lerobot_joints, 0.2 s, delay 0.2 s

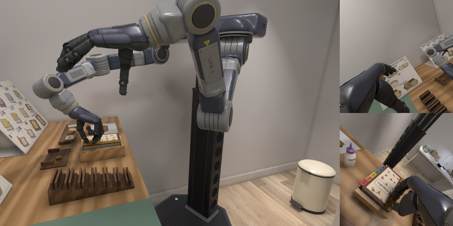R joints 13 79 -96 40 113 -103 -134, 503 -118 83, 1 0 -100, -95 30 -1, 11, tips 15 32 124, 24 58 125, 6 58 126, -10 40 65, -21 40 59. L joints 20 56 -2 83 57 -93 -22, 599 178 338, 20 -45 -87, -73 52 -44, 96, tips 15 12 123, 21 -106 124, 4 -106 125, -13 -107 122, -28 -104 102. Torso joints 594. Base. Camera 781 568 371, -69 -67 -25, -70 71 2
{"right_j1.pos": 12.8, "right_j2.pos": 78.5, "right_j3.pos": -96.1, "right_j4.pos": 40.4, "right_j5.pos": 113.1, "right_j6.pos": -103.1, "right_j7.pos": -134.1, "right_grip.pos": 11, "right_thumb_x.pos": 14.9, "right_thumb_y.pos": 32.1, "right_thumb_z.pos": 124.2, "right_index_x.pos": 23.6, "right_index_y.pos": 58.3, "right_index_z.pos": 125.4, "right_middle_x.pos": 6.3, "right_middle_y.pos": 57.9, "right_middle_z.pos": 125.5, "right_ring_x.pos": -9.8, "right_ring_y.pos": 40.0, "right_ring_z.pos": 65.4, "right_little_x.pos": -21.0, "right_little_y.pos": 39.5, "right_little_z.pos": 58.8, "left_j1.pos": 19.5, "left_j2.pos": 55.6, "left_j3.pos": -2.2, "left_j4.pos": 82.9, "left_j5.pos": 57.4, "left_j6.pos": -93.3, "left_j7.pos": -22.4, "left_grip.pos": 100, "left_thumb_x.pos": 15.0, "left_thumb_y.pos": 12.0, "left_thumb_z.pos": 123.1, "left_index_x.pos": 21.1, "left_index_y.pos": -105.6, "left_index_z.pos": 124.2, "left_middle_x.pos": 4.0, "left_middle_y.pos": -106.2, "left_middle_z.pos": 125.3, "left_ring_x.pos": -12.6, "left_ring_y.pos": -106.9, "left_ring_z.pos": 121.5, "left_little_x.pos": -28.1, "left_little_y.pos": -104.4, "left_little_z.pos": 102.2, "t1.pos": 594.0, "forward.pos": 0.0, "left.pos": 0.0, "turn_left.pos": 0.0}

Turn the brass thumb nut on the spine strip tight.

{"right_j1.pos": 17.8, "right_j2.pos": 77.6, "right_j3.pos": -94.2, "right_j4.pos": 45.0, "right_j5.pos": 114.9, "right_j6.pos": -98.2, "right_j7.pos": -122.8, "right_grip.pos": 0, "right_thumb_x.pos": 16.9, "right_thumb_y.pos": 50.3, "right_thumb_z.pos": 118.2, "right_index_x.pos": 22.0, "right_index_y.pos": 48.4, "right_index_z.pos": 122.6, "right_middle_x.pos": 5.3, "right_middle_y.pos": 48.9, "right_middle_z.pos": 121.4, "right_ring_x.pos": -9.8, "right_ring_y.pos": 39.9, "right_ring_z.pos": 61.1, "right_little_x.pos": -20.1, "right_little_y.pos": 39.5, "right_little_z.pos": 55.2, "left_j1.pos": 19.5, "left_j2.pos": 55.5, "left_j3.pos": -2.2, "left_j4.pos": 83.1, "left_j5.pos": 57.3, "left_j6.pos": -93.4, "left_j7.pos": -22.3, "left_grip.pos": 100, "left_thumb_x.pos": 15.0, "left_thumb_y.pos": 12.0, "left_thumb_z.pos": 123.1, "left_index_x.pos": 21.1, "left_index_y.pos": -105.6, "left_index_z.pos": 124.2, "left_middle_x.pos": 4.0, "left_middle_y.pos": -106.2, "left_middle_z.pos": 125.3, "left_ring_x.pos": -12.6, "left_ring_y.pos": -106.9, "left_ring_z.pos": 121.5, "left_little_x.pos": -28.1, "left_little_y.pos": -104.4, "left_little_z.pos": 102.2, "t1.pos": 594.4, "forward.pos": -0.1, "left.pos": 0.1, "turn_left.pos": 0.0}
